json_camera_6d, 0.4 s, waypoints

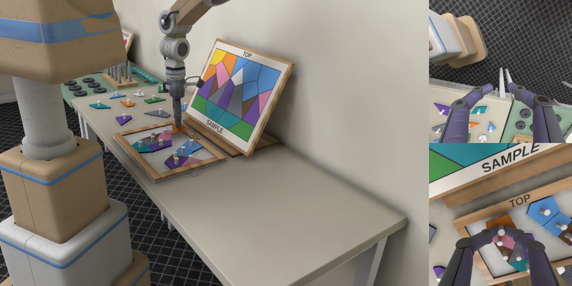R -117 -66 1175, -1 89 45, 18 45 -88, 6, tips 0 -10 146, 0 13 146. L -657 -258 1269, -2 89 45, -74 -32 59, 25, tips 0 21 146, 0 -21 146. Base. Camera 528, 2 -89 -45
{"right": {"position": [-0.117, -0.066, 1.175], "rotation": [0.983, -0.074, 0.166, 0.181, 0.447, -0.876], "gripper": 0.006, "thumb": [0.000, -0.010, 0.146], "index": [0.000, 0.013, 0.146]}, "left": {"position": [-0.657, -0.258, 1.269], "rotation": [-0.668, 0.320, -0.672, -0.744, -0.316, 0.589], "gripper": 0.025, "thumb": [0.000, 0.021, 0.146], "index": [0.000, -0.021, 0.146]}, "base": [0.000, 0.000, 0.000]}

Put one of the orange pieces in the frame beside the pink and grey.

{"right": {"position": [-0.116, -0.065, 1.175], "rotation": [0.983, -0.074, 0.166, 0.181, 0.447, -0.876], "gripper": 0.000, "thumb": [0.000, -0.007, 0.145], "index": [0.000, 0.009, 0.145]}, "left": {"position": [-0.657, -0.258, 1.269], "rotation": [-0.668, 0.320, -0.672, -0.744, -0.317, 0.588], "gripper": 0.025, "thumb": [0.000, 0.021, 0.146], "index": [0.000, -0.021, 0.147]}, "base": [0.000, 0.000, 0.000]}
